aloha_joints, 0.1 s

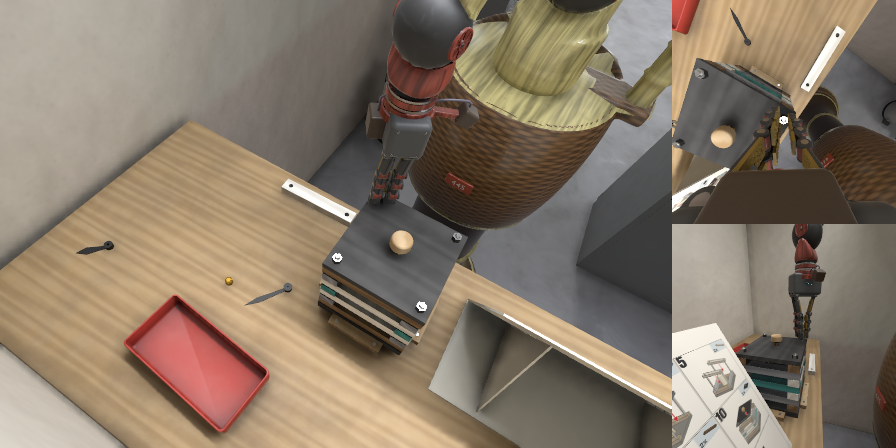R joints 11 -2 40 113 -1 29 41, 424 -79 198, 0 -1 -100, -78 -62 1, 12. Torso joints 363. Base. Camera 813 65 695, -48 -27 -83, -60 80 8
[0.197, -0.043, 0.707, 1.970, -0.011, 0.509, 0.710, 0.09, 0.363, 0.000, 0.000, 0.000]

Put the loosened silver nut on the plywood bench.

[0.197, -0.041, 0.703, 1.971, -0.007, 0.512, 0.184, 0.06, 0.363, 0.000, 0.000, 0.000]
